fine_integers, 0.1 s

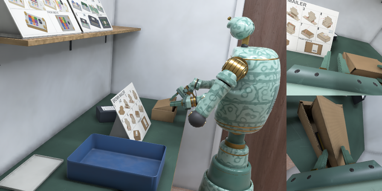R 469 -106 927, 67 17 -73, 71 15 69, 43. L 407 97 976, 94 23 -27, 24 -97 1, 22. Base. Camera -153 1709 1499, 41 -87 -27, -89 -45 8
46937,-10632,92667,16052,20036,8220,4308,40689,9686,97579,-23772,-3074,-18105,2242,0,0,0

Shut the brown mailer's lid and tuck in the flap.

46939,-10745,92493,16060,20004,8214,4120,40724,9689,97546,-23768,-3077,-18099,2243,-4,-2,-3
